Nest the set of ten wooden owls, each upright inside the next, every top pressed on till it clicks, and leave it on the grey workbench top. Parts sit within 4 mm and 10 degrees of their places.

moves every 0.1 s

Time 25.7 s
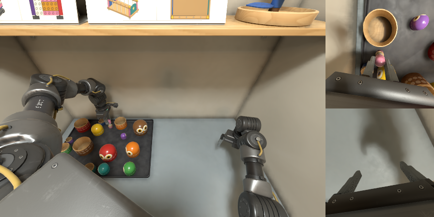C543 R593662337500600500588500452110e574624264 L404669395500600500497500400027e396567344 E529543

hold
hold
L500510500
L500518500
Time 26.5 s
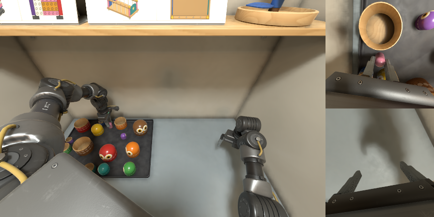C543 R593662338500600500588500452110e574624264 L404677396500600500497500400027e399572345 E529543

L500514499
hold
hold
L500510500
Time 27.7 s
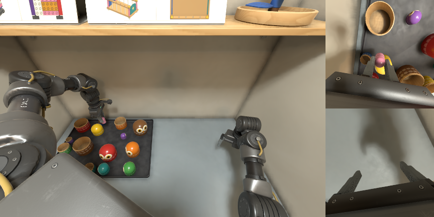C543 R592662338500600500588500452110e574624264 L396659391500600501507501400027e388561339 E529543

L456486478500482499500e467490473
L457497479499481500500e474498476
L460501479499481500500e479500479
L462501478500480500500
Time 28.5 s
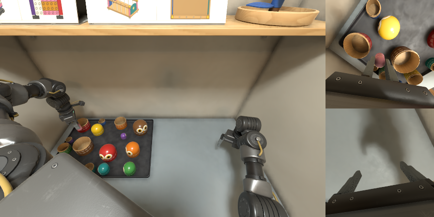C543 R593662337500600500588500452110e574624264 L364658374500600500556500417027e370559321 E529543

L456510477500481500500
L456514477500482500500
L465519481500487500500
L477521488500493500500
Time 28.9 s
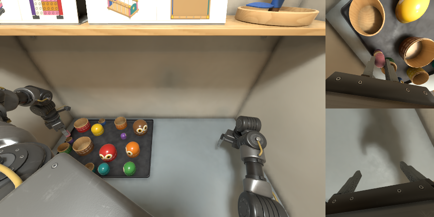C543 R593662338500600500588500452110e574624264 L348663366501600500573499431027e367560316 E529543

L490517495
L497509499500499501500
hold
hold
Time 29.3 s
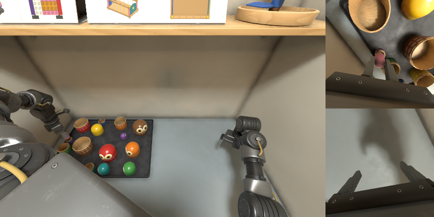C543 R593662337500600500588500452110e574624264 L347667365500600500574500433027e368561317 E529543

hold
hold
hold
hold
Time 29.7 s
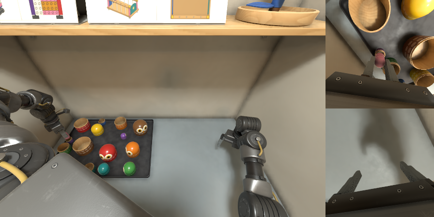C543 R593662337500600500588500452110e574624264 L347667365500600500574500432027e368561317 E529543

L500506499
L500513498500498500500
L500521498500492500500
L501523500500485500500
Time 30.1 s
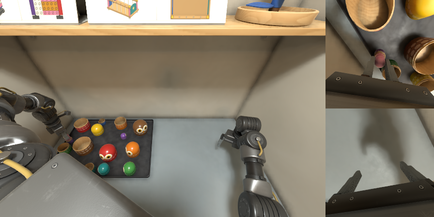C543 R593662337500600500588500452110e574624264 L347672364500600500578500438027e369563319 E529543

L500518500500481500500
L501511500501481500500
L500506499501488500500
L499506499500495500500
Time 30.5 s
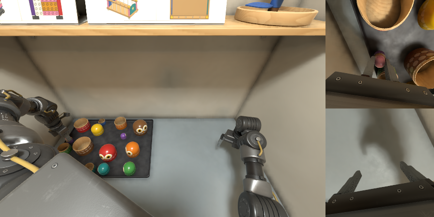C543 R593662338500600500588500452110e574624264 L347676365500600500589500455027e370566321 E529543

hold
hold
hold
L500501500500500500510
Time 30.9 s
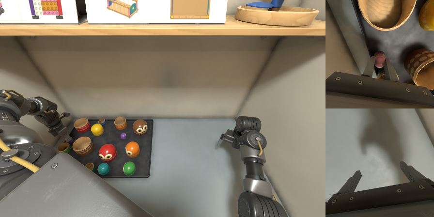C543 R593662337500600500588500452110e574624264 L347676365500600500590500456027e370566321 E529543

L500501500500500500507
hold
hold
hold
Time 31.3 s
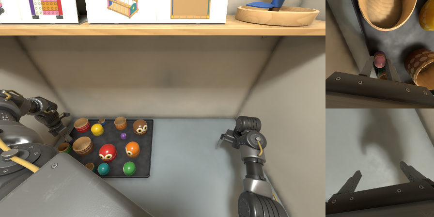C543 R593662337500600500588500452110e574624264 L347676365500600500590500456034e371566321 E529543

hold
L502493500
L506481500
L517471502500500500514
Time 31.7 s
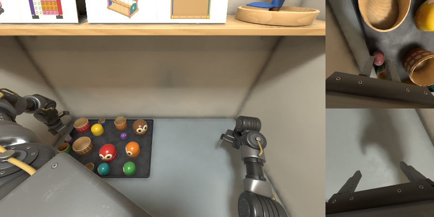C543 R593662337500600500588500452110e574624264 L348671365500600500590500456034e369564319 E529543

L533470503501500499500
L548477504
L556488505501500499500
L559497506
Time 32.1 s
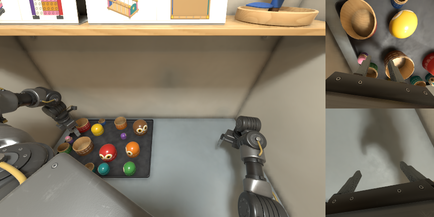C543 R593662338500600500588500452110e574624264 L367663367501600502590500456048e365559314 E529543

L561501506501500499500
L561501506
L560501505501500499500
L561501506502500499500e514502521
